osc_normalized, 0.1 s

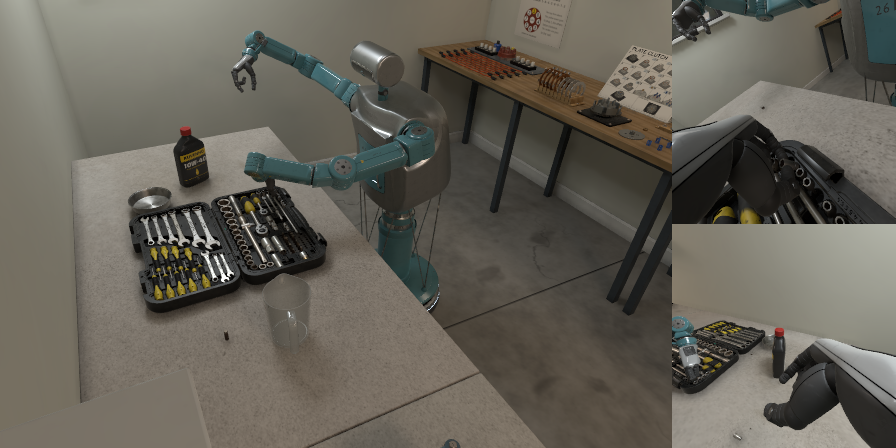R 520 -393 1141, -5 62 -78, 100 8 0, 21, tips 15 22 124, 15 72 125, 6 44 74. L 571 24 889, -23 1 -97, 24 97 -4, 1, tips 18 -34 107, 19 -56 108, 6 -45 64. Base. Camera 1024 1474 1807, -36 -74 -57, -90 43 1

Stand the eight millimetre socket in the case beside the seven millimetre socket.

[0.000, 0.000, 0.000, 0.000, 0.000, 0.000, 0.58, 0.000, 0.000, 0.000, 0.000, 0.000, 0.000, 0.000, 0.000, 0.000, 0.006, -0.003, -0.003, -0.008, -0.016, 0.003, 1.00, 0.000, 0.000, 0.000, 0.000, 0.000, 0.000, 0.000, 0.000, 0.000, 0.000, 0.000, 0.000]
